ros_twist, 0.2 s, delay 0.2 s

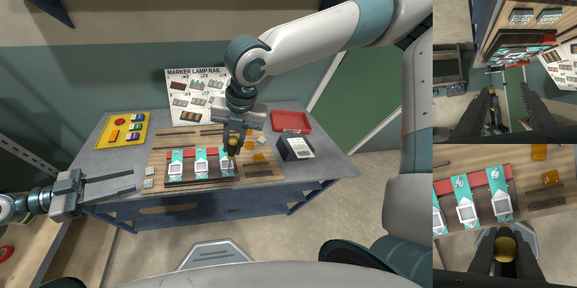R 416 -89 214, 2 2 -100, -36 -93 -2, 29. L 374 239 155, 33 -91 -26, 94 34 0, 54. Base. Camera 131 -7 573, 65 -7 -75, -11 -99 0

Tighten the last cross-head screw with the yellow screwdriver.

right_twist: {linear: {x: 0.007, y: 0.008, z: 0.004}, angular: {x: 0.00, y: 0.01, z: 2.12}}
right_gripper: {position: 0.020}
left_twist: {linear: {x: 0.000, y: 0.000, z: 0.000}, angular: {x: 0.00, y: 0.00, z: 0.00}}
left_gripper: {position: 0.054}
cmd_vel: {linear: {x: 0.000, y: 0.000}, angular: {z: 0.00}}
